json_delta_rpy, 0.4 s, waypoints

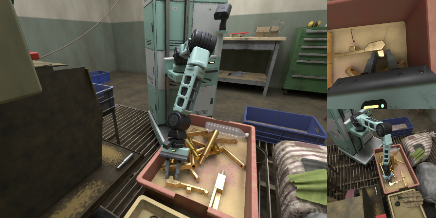R 798 -399 19, 43 -28 -86, -56 -83 0, 29. Camera 1241 -557 538, -87 25 -42, 28 96 -1

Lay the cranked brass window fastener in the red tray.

{"arm": {"position": {"x": -2.6, "y": 1.4, "z": 8.4}, "rotation": {"roll": -0.1, "pitch": 0.2, "yaw": -0.1}}}
